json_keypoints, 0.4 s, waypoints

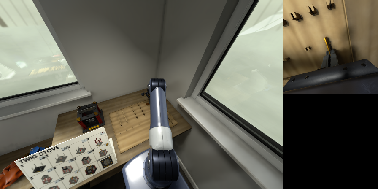R 606 -265 28, 0 0 -100, 100 1 0, 4. Base. Camera 16 117 813, 66 -31 -69, -43 -90 0
{"arm": {"points": [606.2, -265.9, 148.2, 594.5, -265.6, 28.2, 618.3, -265.3, 28.3]}, "base": [0.0, 0.0, 0.000]}

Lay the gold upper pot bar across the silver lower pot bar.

{"arm": {"points": [606.6, -265.4, 160.3, 596.6, -265.1, 40.3, 616.6, -264.8, 40.3]}}
